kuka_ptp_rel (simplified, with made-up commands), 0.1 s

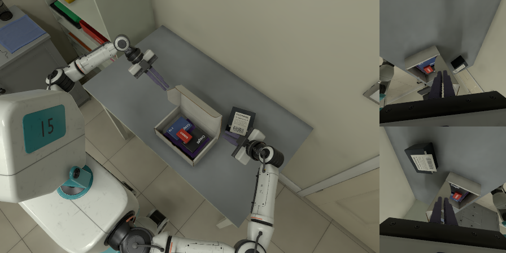R joints 90 62 -86 84 -53 65 -82, 555 -230 1011, 22 69 -69, -95 0 -30, 8. L joints 75 41 -61 73 111 -77 101, 585 132 1012, 10 -72 -69, 94 -16 30, 6. Torso joints 346. Base. Camera 146 -348 1932, 34 26 -90, 61 -79 0

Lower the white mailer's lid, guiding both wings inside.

R: PTP_REL {A1 0.38, A2 -2.62, A3 0.29, A4 -4.21, A5 0.37, A6 3.02, A7 -2.46}
R: GRIP(38.6)
L: PTP_REL {A1 1.54, A2 -2.65, A3 -0.25, A4 -4.79, A5 -0.05, A6 -2.51, A7 -2.92}
L: GRIP(37.5)
